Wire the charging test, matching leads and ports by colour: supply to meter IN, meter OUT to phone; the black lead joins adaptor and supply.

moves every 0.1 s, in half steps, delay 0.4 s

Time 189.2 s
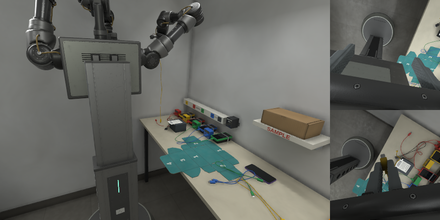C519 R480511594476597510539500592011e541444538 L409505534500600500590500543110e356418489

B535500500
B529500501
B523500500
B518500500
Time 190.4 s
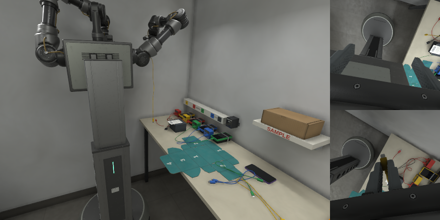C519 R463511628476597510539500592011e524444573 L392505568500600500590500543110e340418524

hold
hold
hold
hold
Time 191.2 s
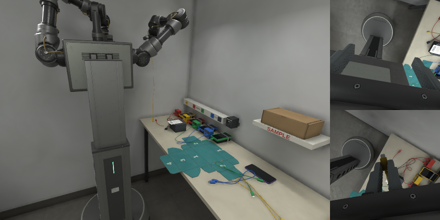C519 R463511628476596510539500592011e524444573 L393505568500600500590500543110e340418523

hold
hold
hold
hold
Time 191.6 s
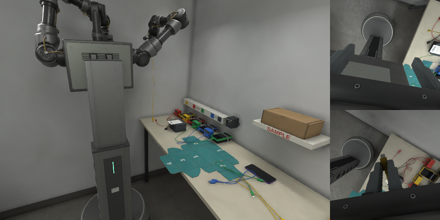C519 R463511628476596510539500592011e524444573 L393505568500600500590500543110e340418523

hold
hold
hold
hold
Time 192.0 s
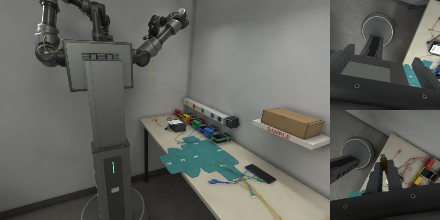C519 R463511628476596510539500592011e524444573 L393505568500600500590500543110e340418523

hold
hold
hold
hold
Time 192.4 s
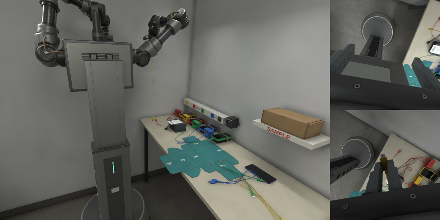C519 R463511628476596510539500592011e524444573 L393505568500600500590500543110e340418523

hold
hold
hold
hold
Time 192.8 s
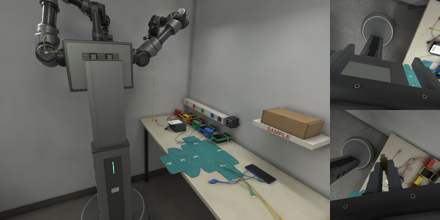C519 R463511628476596510539500592011e524444573 L393505568500600500590500543110e340418523

hold
hold
hold
hold
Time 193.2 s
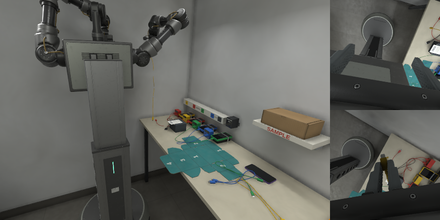C519 R463511628476596510539500592011e524444573 L393505568500600500590500543110e340418523

hold
hold
hold
hold
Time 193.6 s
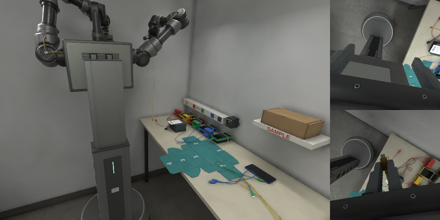C519 R463511628476596510539500592011e524444573 L393505568500600500590500543110e340418523

hold
hold
hold
hold
